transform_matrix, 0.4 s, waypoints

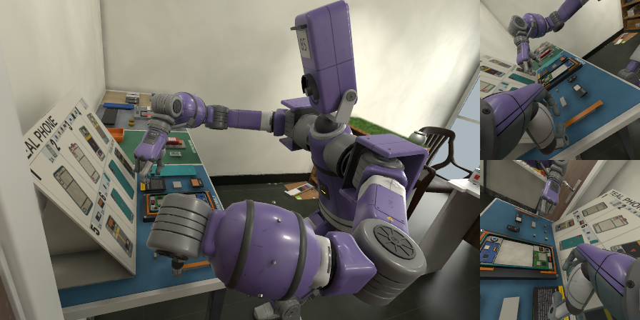R 610 -78 48, 1 1 -100, 52 86 1, 30, tips 16 16 107, 16 78 108, 7 44 74, -10 40 66. L 580 210 27, 0 -4 -100, 0 100 -4, 7, tips 17 -31 106, 18 -63 108, 6 -44 74, -10 -40 66. Base. Camera 643 568 442, -38 -82 -42, -93 34 17
right matrix: -0.856 0.517 0.012 0.610 0.517 0.856 0.010 -0.078 -0.005 0.015 -1.000 0.048; gripper: 0.030; thumb: 0.016 0.016 0.107; index: 0.016 0.078 0.108; middle: 0.007 0.044 0.074; ring: -0.010 0.040 0.066
left matrix: -1.000 -0.002 0.001 0.580 -0.002 0.999 -0.037 0.210 -0.001 -0.037 -0.999 0.027; gripper: 0.007; thumb: 0.017 -0.031 0.106; index: 0.018 -0.063 0.108; middle: 0.006 -0.044 0.074; ring: -0.010 -0.040 0.066
base: 0.000 0.000 0.000

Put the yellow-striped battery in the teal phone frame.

right matrix: -0.999 0.050 0.003 0.622 0.050 0.998 0.024 -0.103 -0.002 0.024 -1.000 0.048
left index: 0.018 -0.062 0.107; ring: -0.010 -0.040 0.065
